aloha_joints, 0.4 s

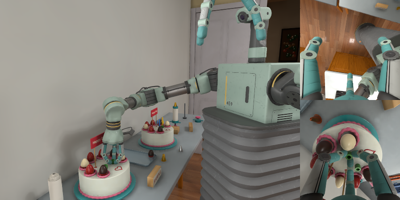R joints 73 27 -77 77 -146 112 115, 588 -179 111, 5 -4 -100, 24 97 -3, 13, tips 0 -16 146, 11 6 146, -12 8 146. L joints 149 39 -108 88 -104 147 -99, 382 246 581, 0 0 -100, 0 -100 0, 142, tips 0 82 147, 71 -41 147, -71 -41 147. Torso joints 455. Base. Camera 667 632 522, -29 -94 -18, -95 30 -2
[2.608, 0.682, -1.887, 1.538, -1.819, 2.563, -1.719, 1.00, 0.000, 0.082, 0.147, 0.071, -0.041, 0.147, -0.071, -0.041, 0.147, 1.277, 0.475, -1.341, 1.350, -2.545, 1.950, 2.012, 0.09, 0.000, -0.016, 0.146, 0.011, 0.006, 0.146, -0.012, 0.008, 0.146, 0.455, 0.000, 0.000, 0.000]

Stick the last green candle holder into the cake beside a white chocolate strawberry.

[2.609, 0.683, -1.887, 1.540, -1.819, 2.563, -1.719, 1.00, 0.000, 0.082, 0.147, 0.071, -0.041, 0.147, -0.071, -0.041, 0.147, 1.310, 0.484, -1.345, 1.372, -2.533, 1.982, 2.006, 0.15, 0.000, -0.020, 0.147, 0.015, 0.009, 0.146, -0.016, 0.010, 0.147, 0.455, 0.000, 0.000, 0.000]
